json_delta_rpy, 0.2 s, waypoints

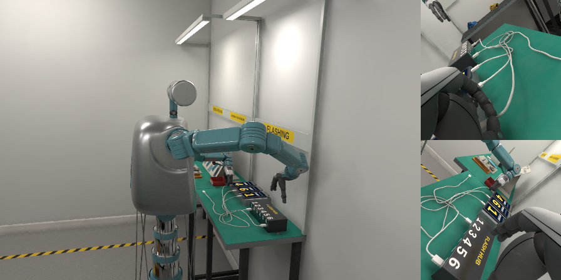R 488 -231 211, 0 12 -99, 1 99 12, 96, tips 15 -12 123, 21 106 124, 4 106 125. L 436 364 38, -10 -20 -98, -7 98 -19, 0, tips 18 -38 107, 20 -52 109, 7 -45 62. Base. Camera -133 -1401 706, 24 95 -19, 97 -24 2

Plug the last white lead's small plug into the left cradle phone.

{"right": {"position": {"x": -0.1, "y": -0.3, "z": 0.3}}, "left": {"position": {"x": -0.7, "y": 0.1, "z": 0.3}, "rotation": {"roll": 0.0, "pitch": -0.1, "yaw": 0.0}, "grip": 0.01, "thumb": {"thumb_x": 0.5, "thumb_y": -5.5, "thumb_z": -4.0}, "index": {"index_x": 0.5, "index_y": 5.0, "index_z": -5.5}, "middle": {"middle_x": 0.0, "middle_y": 0.5, "middle_z": 3.0}}, "base": {"forward": 0.1, "left": -0.5, "turn_left": 0.0}}
